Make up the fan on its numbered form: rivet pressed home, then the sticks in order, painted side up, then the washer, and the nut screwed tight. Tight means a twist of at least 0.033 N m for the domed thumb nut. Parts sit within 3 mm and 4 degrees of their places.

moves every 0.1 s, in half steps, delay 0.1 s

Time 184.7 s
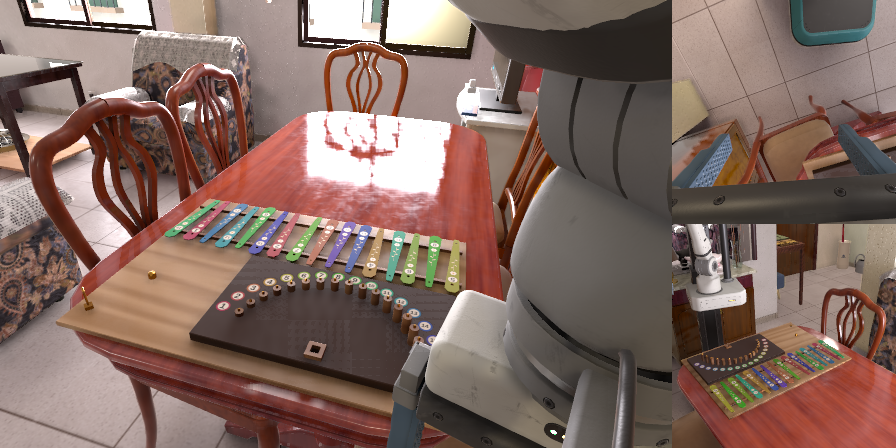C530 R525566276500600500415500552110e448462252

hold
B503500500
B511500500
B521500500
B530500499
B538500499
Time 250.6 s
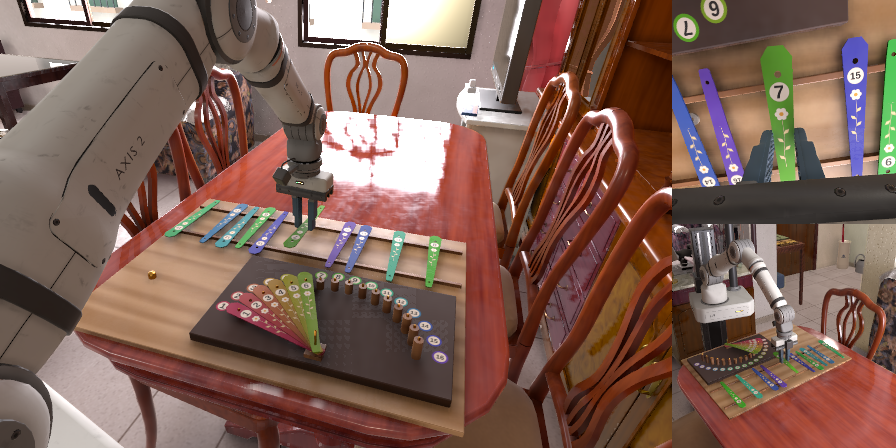C530 R488616439500600501408500539020e466507364

R510468443500576500500
R509488438498582501500
R509498438498584501500
R509498438500586500500
R511498437500586500500
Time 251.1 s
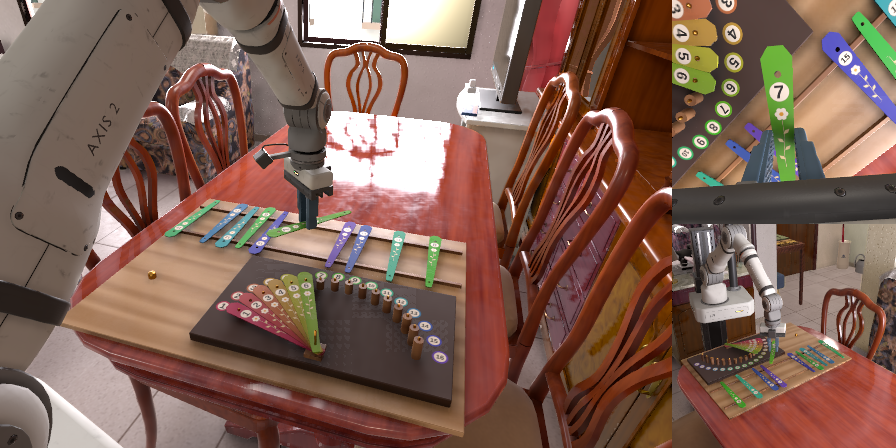C530 R490608425500600501454500589020e467494354

R509500438500584500500
R509500438498584501500
R511500437498586501500
R511500437500586500500
R509500438500584500500
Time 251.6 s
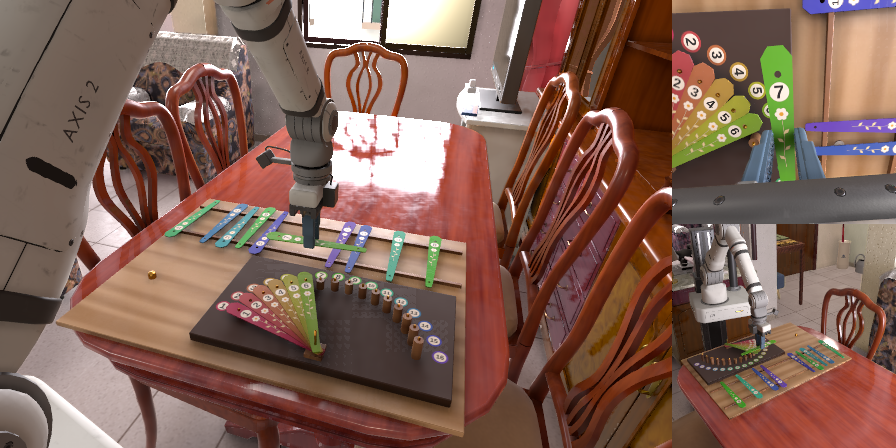C530 R493608408500600501532500595020e468485345

R509498438500584500500
R509500438498586501500
R510504436498586501500
R509506438499582498500
R508510447499572498500
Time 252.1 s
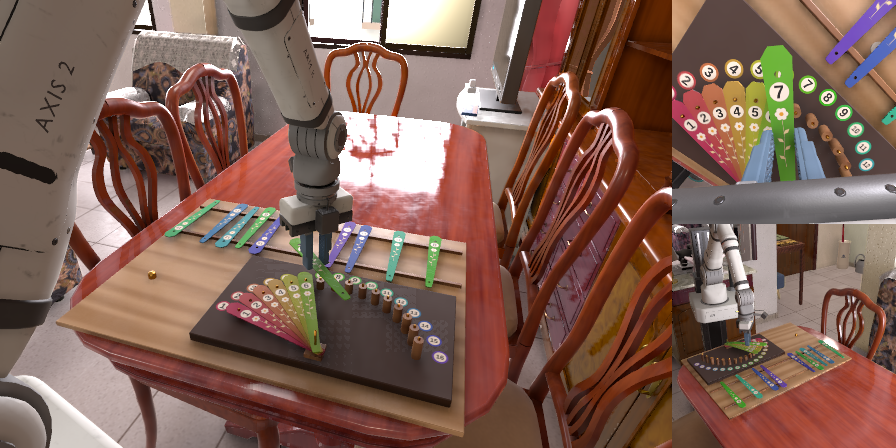C530 R496608391500600501590500544020e469479336

R506514458500560500500
R504514472500540500500
R502508486500520500500
R501502494500508500500
hold
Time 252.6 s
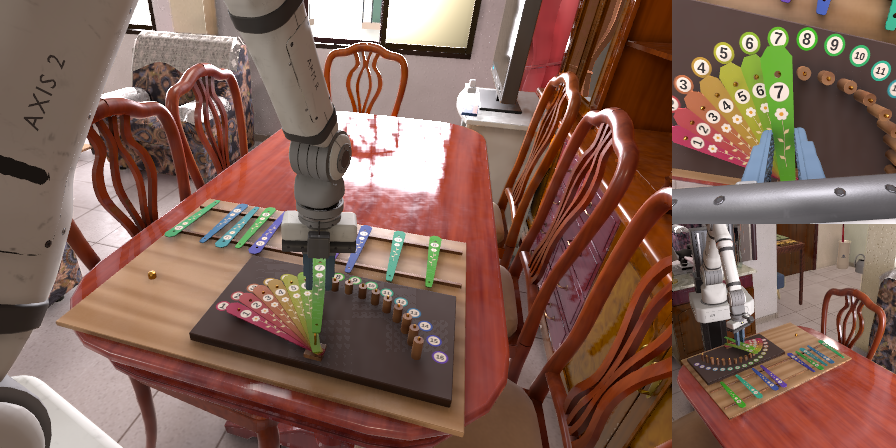C530 R497611381500600501600500498020e471477333

hold
hold
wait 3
R499504498
R499508498
R500510500
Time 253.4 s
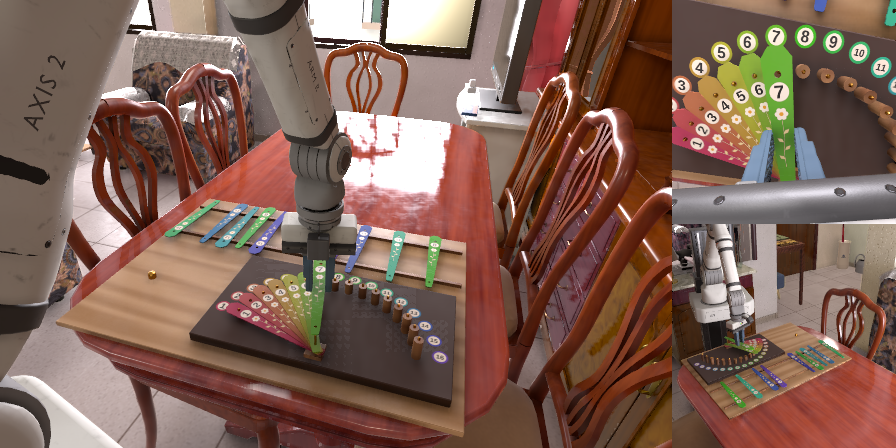C530 R497612380500600501600500497020e471477333

R500514500
R500518500
R499520498
R500520500
R500522500
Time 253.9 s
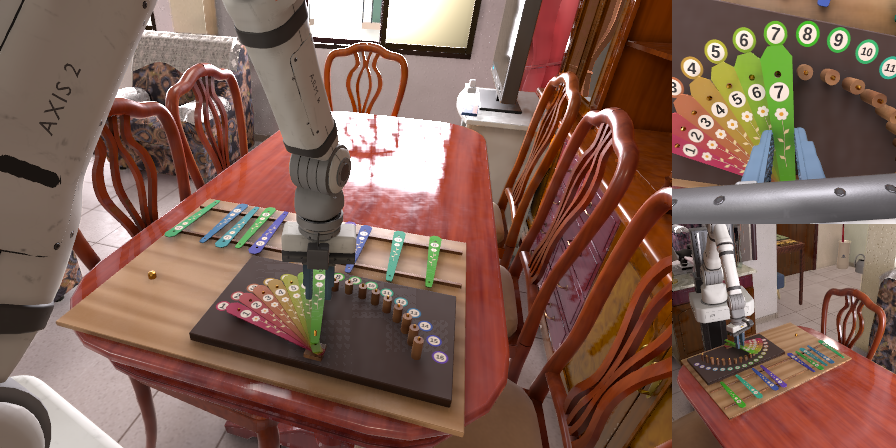C530 R497616380500600501600500497020e472480335

R500518500
R500510500
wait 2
R500500500
hold
R500500500500500500510
R500500500500500500508
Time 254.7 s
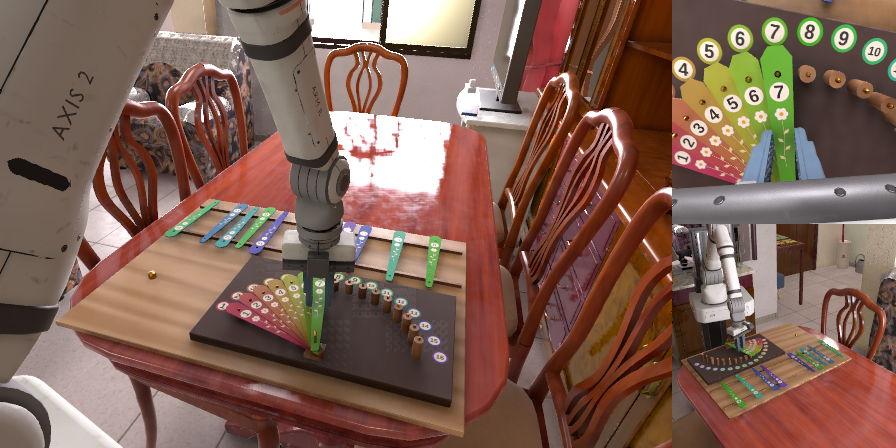C530 R497619381500600501600500497020e473482338

hold
hold
R500498500
R500486500
R504470502500496500500
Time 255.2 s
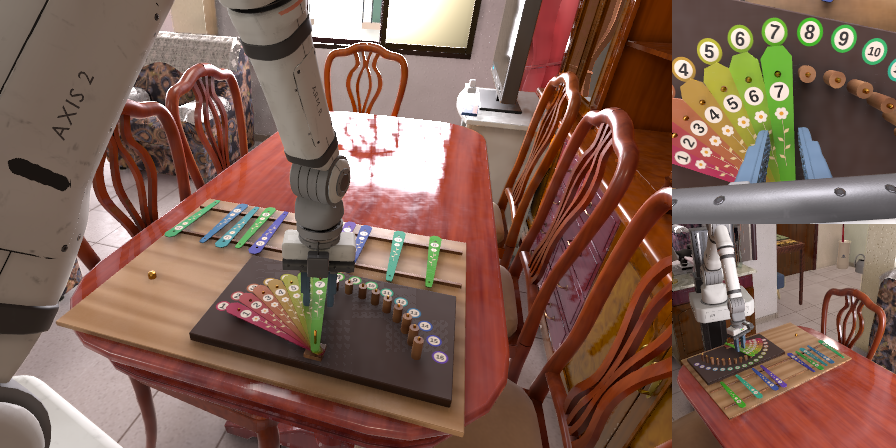C530 R497618381500600501600500497028e473481337

R513454508500482500500
R525448517500464500500
R539462526500444500500
R551482535500430500500
R556496538497422500500
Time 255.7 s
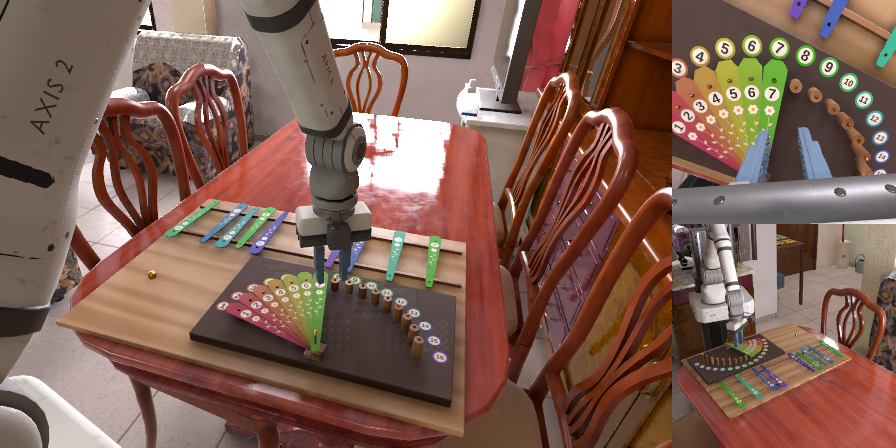C530 R504609385500600501596500529028e473478333

R557500540499418498500
R557500540500416500500
R558500542500416500500
R560500541500418500500
R560500541502418499500
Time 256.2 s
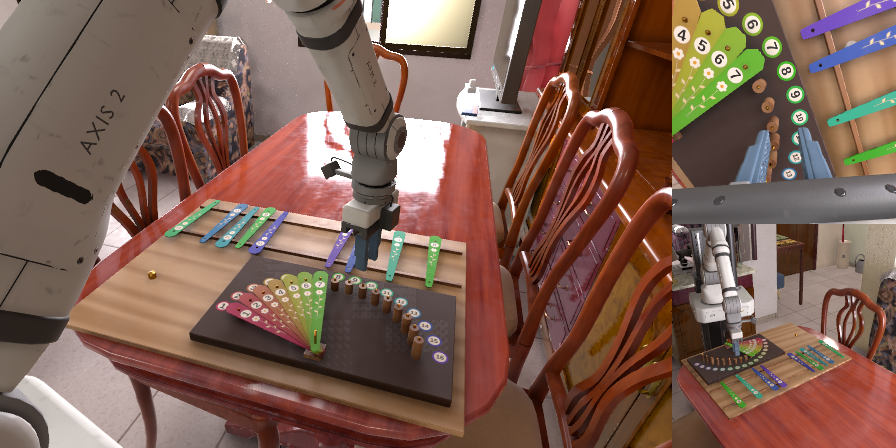C530 R519609396500600500549500587028e481486339

R557500540502416499500
R557500540500416500500
R557500540500416500500
R558500542500416500500
R560500541502416499500
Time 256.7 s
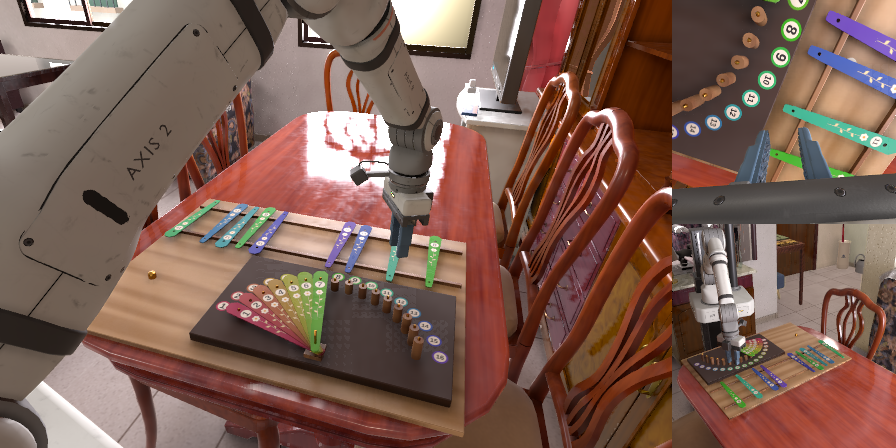C530 R535609407500600500473500596028e489496345

R560500541502418499500
R557506540500418500500
R556516538500418500500
R549526533502428499500
R540530528502442499500
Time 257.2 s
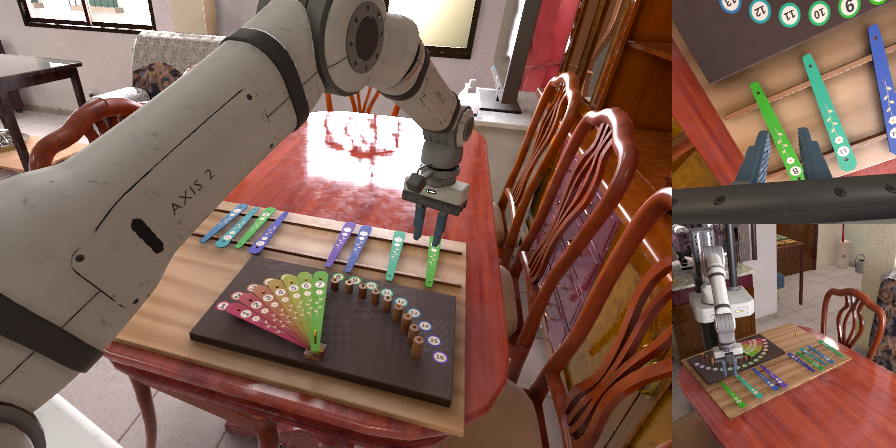C530 R551611418500600500414500551028e497512351

R526524518502464499500
R513516511500482500500
R504504502499492498500
hold
hold
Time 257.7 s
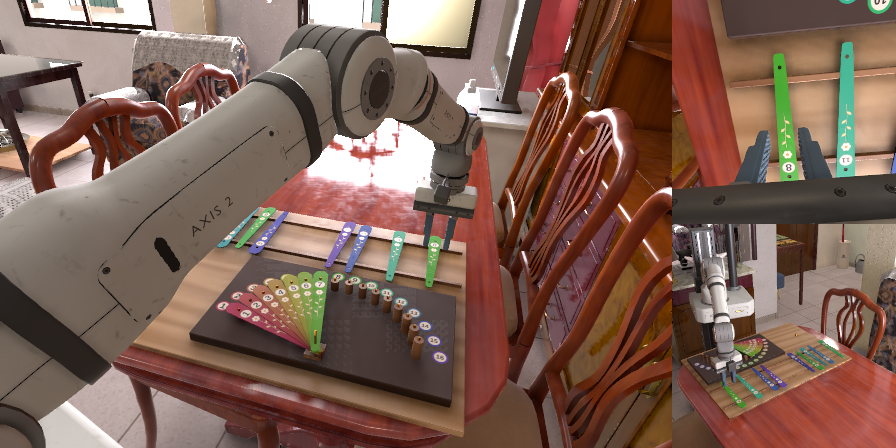C530 R556615421500600500404500529028e501523354

hold
R500516500
R498534501
R500542500
R500538500
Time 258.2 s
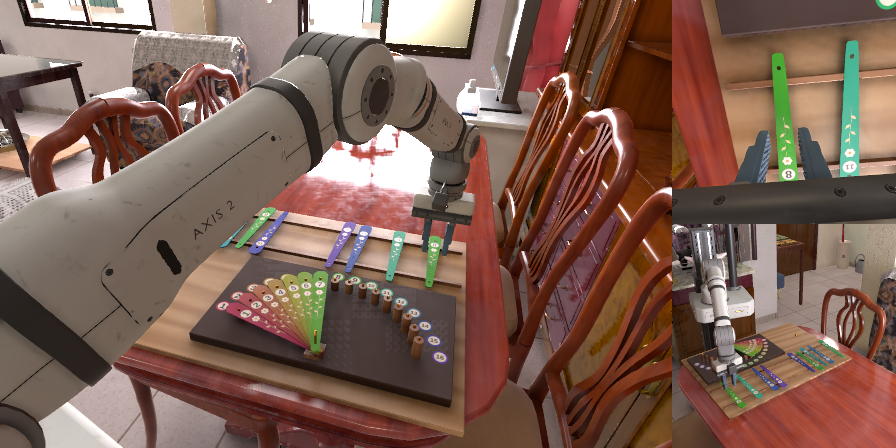C530 R556621421500600500404500529028e502526355

R499530498
R500520500
R500512500
R500508500501500502485
hold
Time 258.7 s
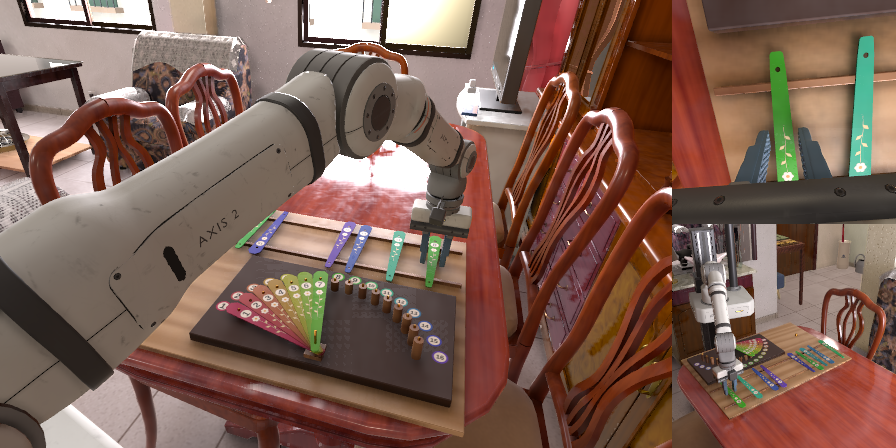C530 R556626421500600500404500529028e502529356

hold
hold
R499496498
R499484498
R498466497
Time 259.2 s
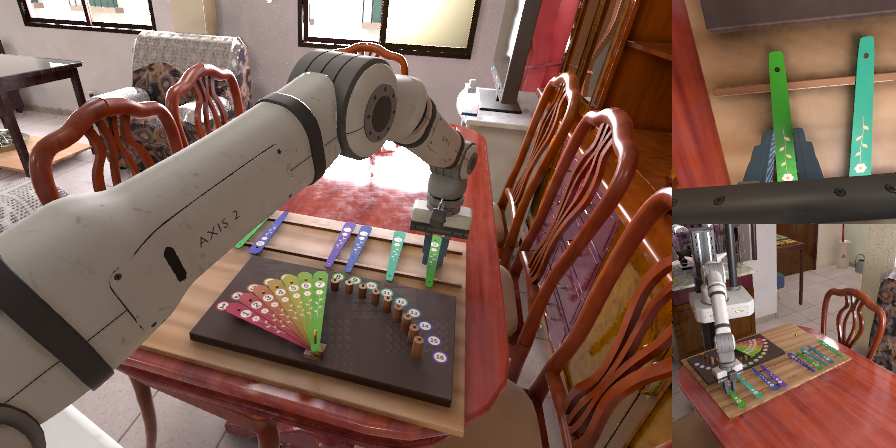C530 R556626421500600500404500529019e502529356

R486440488
R469422475
R443426453500498500500
R420444432500496500500
R406468420500494500500
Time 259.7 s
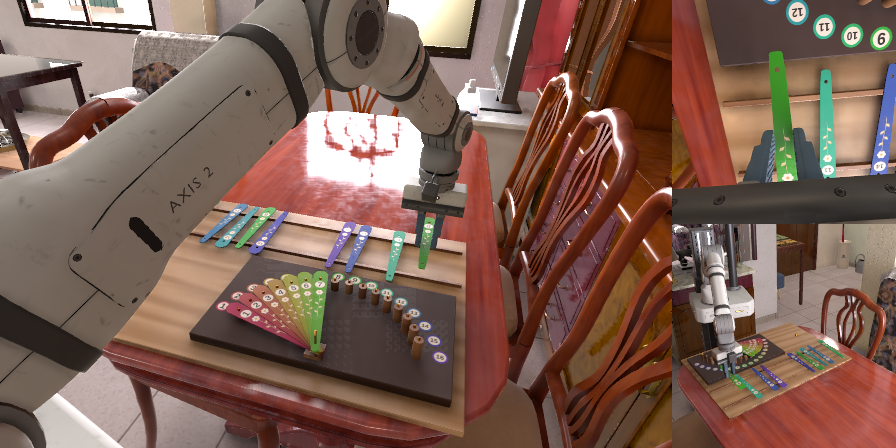C530 R547610414500600501404500528019e497511350

R400488415498494501500
R397498414498496501500
R397500414498496501500
R399504413498494501500
R401508416498494501500
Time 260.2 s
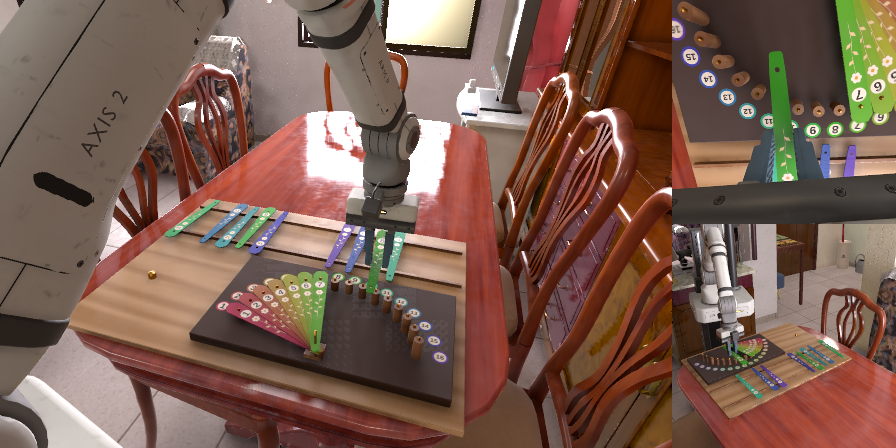C530 R517608389500600501403500523019e480483335

R411512426
R427514437498496501500
R453514460
R476510481
R491504494500500500500
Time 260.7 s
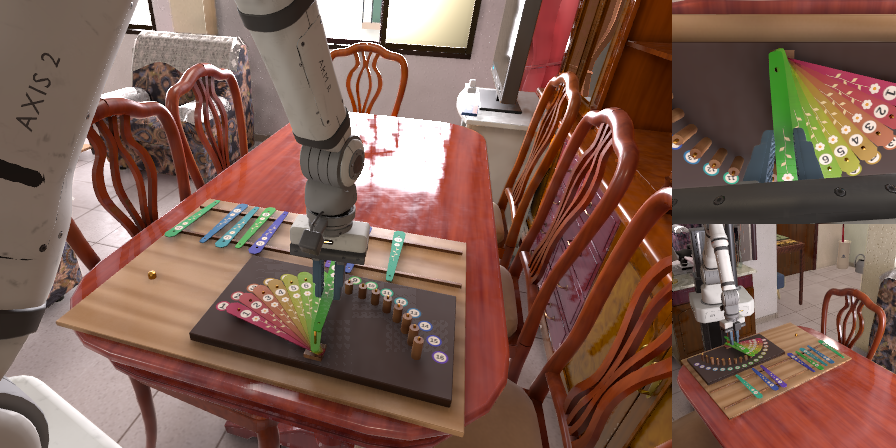C530 R500611375500600500402500520019e472476330

R498500497
hold
hold
hold
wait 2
R500504500
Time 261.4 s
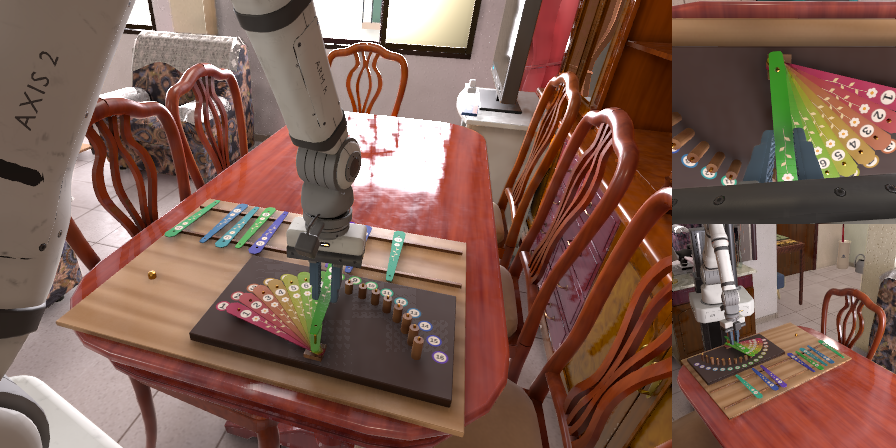C530 R500611375500600500402500520019e472476330

R498508501
R498512501
R500514500
R500516500
R500518500
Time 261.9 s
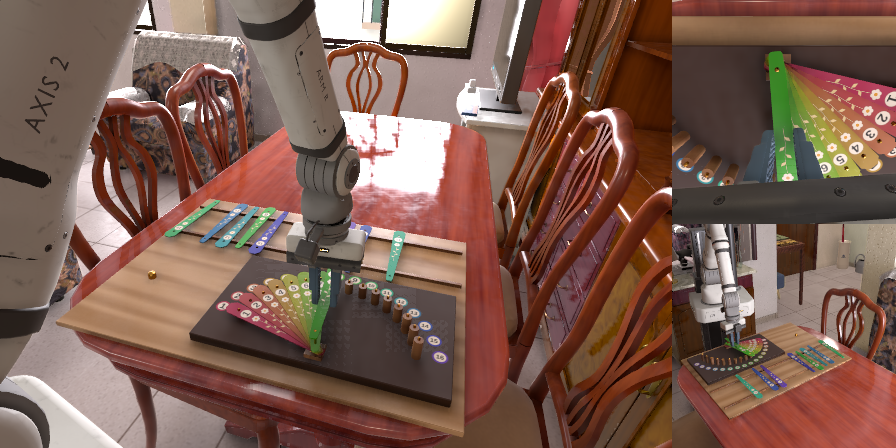C530 R500614375500600500402500520019e473477332

R500518500
R500518500
R500514500
R500510500
R499506498
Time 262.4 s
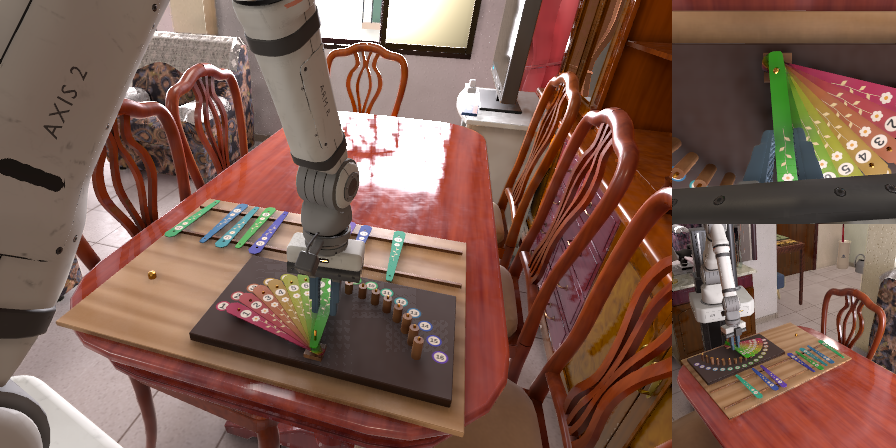C530 R500618375500600500402500520019e475480334

hold
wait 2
R500498500500500500510
R500498500500500500508
hold
hold
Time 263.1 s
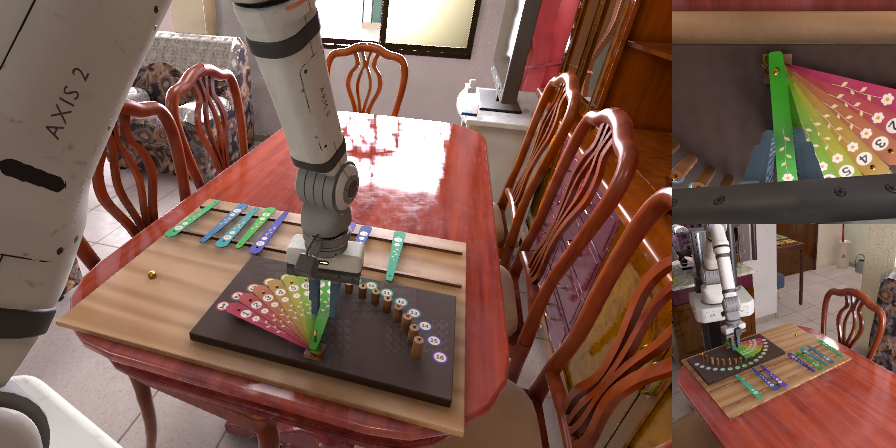C530 R500619375500600500402500520023e475480335

hold
hold
R500492500
R500478503
R492464516
R479452535
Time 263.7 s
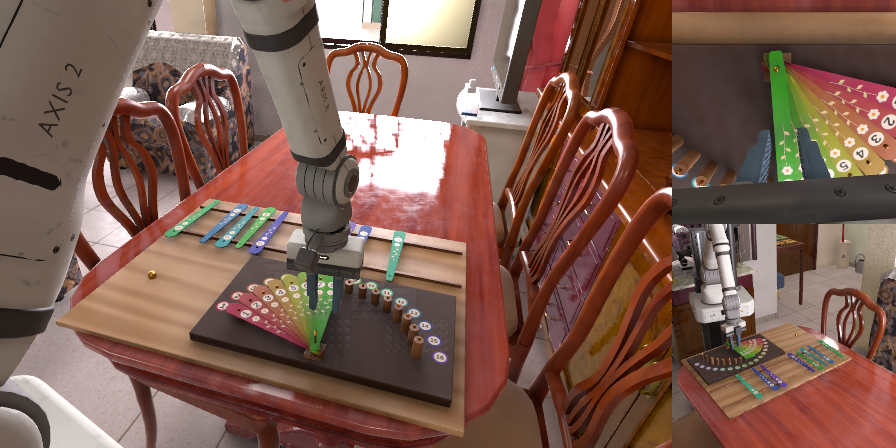C530 R499616375500600500402500520027e474479334

R463456562500502500500
R450474587
R443492604500504500500
R437500611
R437500611501504502500
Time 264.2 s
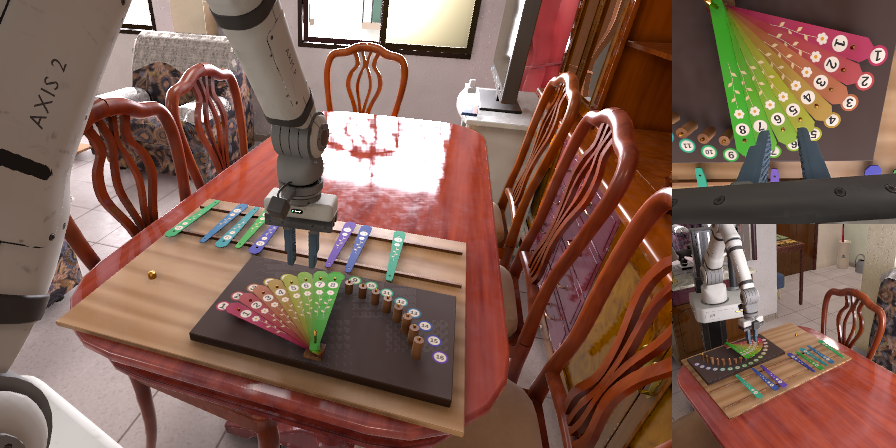C530 R488608397501600500402501522027e466479338

R437500611
R439500612500502500500
R436500612500504500500
R436504612
R437510611501504502500
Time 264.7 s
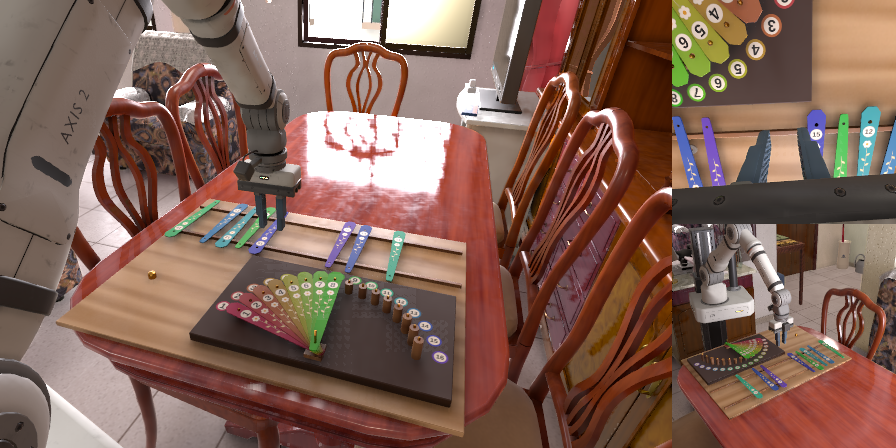C530 R469609430500600500403501525027e456495357

R443520602
R451530588503502500500
R465528563503502500500
R480522537
R493512515
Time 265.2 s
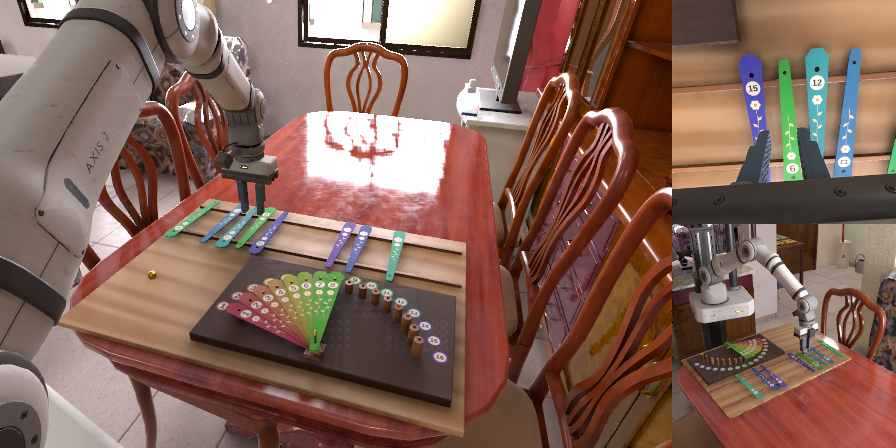C530 R458614450500600500404500527027e450510368

R498504504
hold
hold
hold
R502516499
R502532499
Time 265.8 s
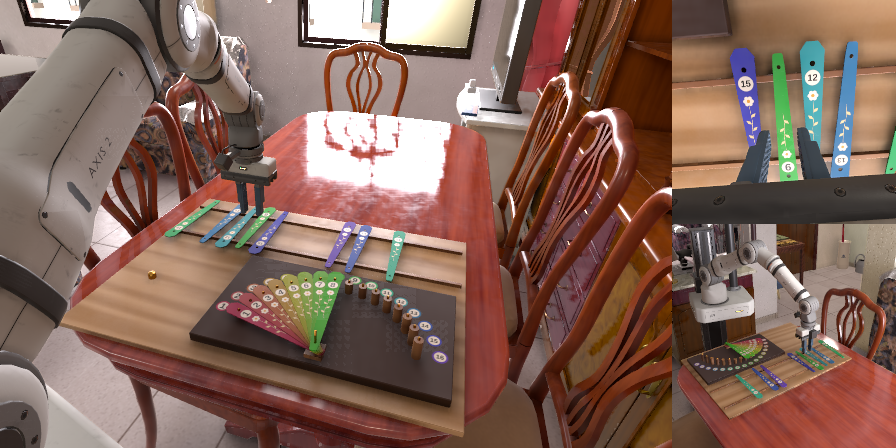C530 R458616451500600501404500527027e450513370

R500542500
R500540500
R500530500
R500520500
R500512500
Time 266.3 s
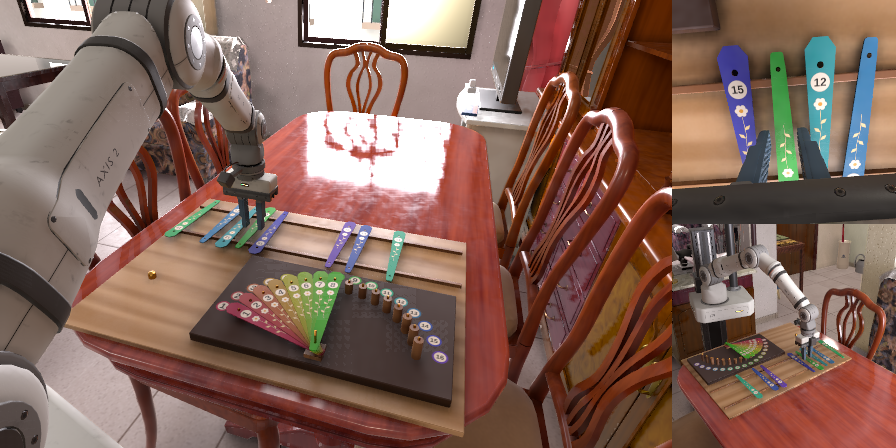C530 R458625451500600500404500527027e450518372

R500506500500500500487
R500502500
hold
hold
R500498500
R500486500
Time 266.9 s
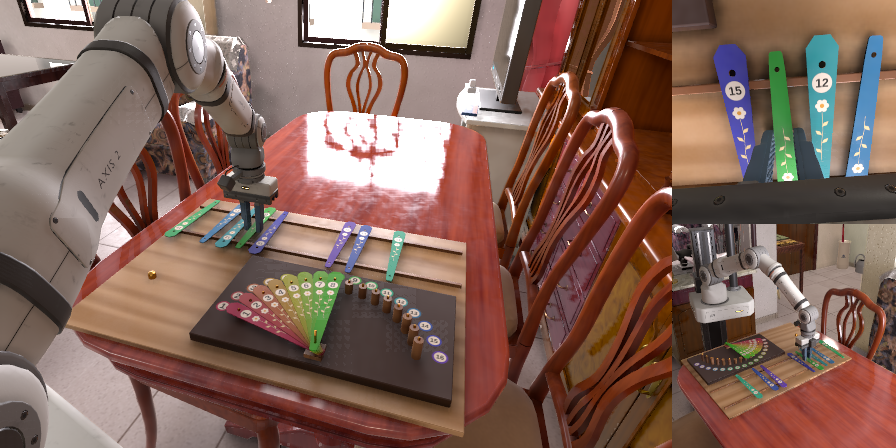C530 R458627451500600500404500527019e450519373

R500470497
R506448488
R515432474
R530428450500502500500
R544438425500504500500
